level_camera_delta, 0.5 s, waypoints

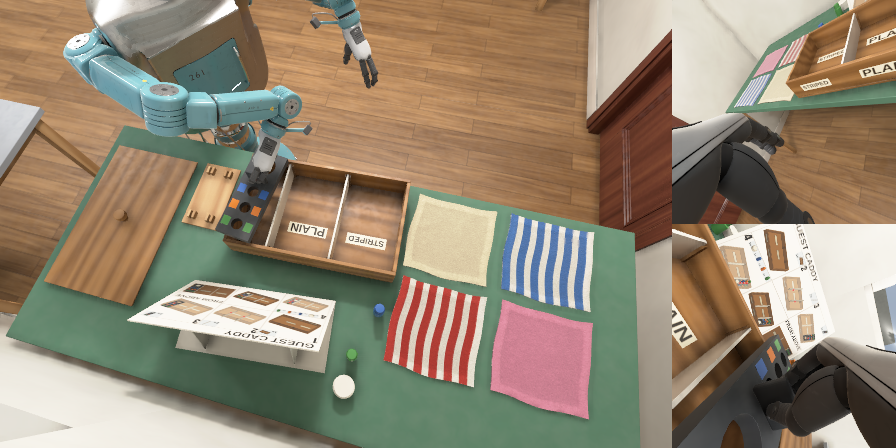R -257 906 510, -46 88 -11, -19 -21 -96, 4, tips 15 37 123, 20 56 125, 4 56 125. L 29 884 856, 0 100 0, -61 0 79, 96, tips 15 12 123, 21 -106 124, 4 -106 125. Base. Camera 1063, -4 93 37, 100 4 0

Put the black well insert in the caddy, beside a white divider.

R500505502500489499496t505525488i500484493m501486492 L500500500
